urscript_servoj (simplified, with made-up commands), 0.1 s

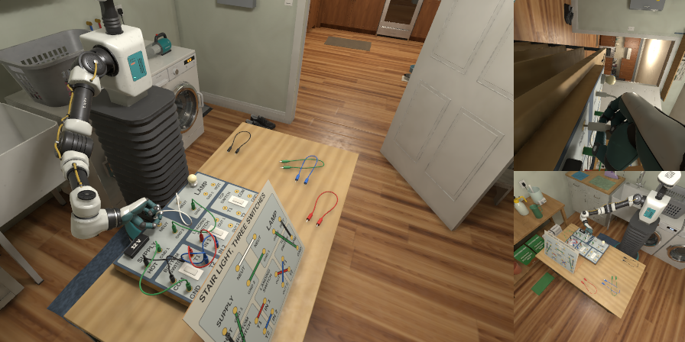R joints 35 52 50 110 -92 -148, 518 -483 64, 78 29 -55, -26 96 13, 0, tips 16 39 104, 19 55 107, 6 45 62, -10 43 55, -22 42 51. Torso joints 367. Base. Camera 1027 -895 830, -29 68 -67, 91 41 3
servoj([0.6159, 0.9030, 0.8673, 1.9145, -1.6083, -2.5752])
rq_move(255)
set_thumb([0.016, 0.039, 0.104])
set_index([0.019, 0.055, 0.107])
set_middle([0.006, 0.045, 0.062])
set_ring([-0.010, 0.043, 0.055])
set_little([-0.022, 0.042, 0.051])
set_torso([0.367])
set_base([0.000, 0.000, 0.0000])

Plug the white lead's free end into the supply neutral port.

servoj([0.6407, 0.8855, 0.8145, 1.8869, -1.6227, -2.6083])
rq_move(254)
set_thumb([0.020, 0.056, 0.094])
set_index([0.022, 0.037, 0.095])
set_ring([-0.010, 0.043, 0.056])
set_little([-0.021, 0.041, 0.051])
set_base([0.000, 0.000, -0.0001])
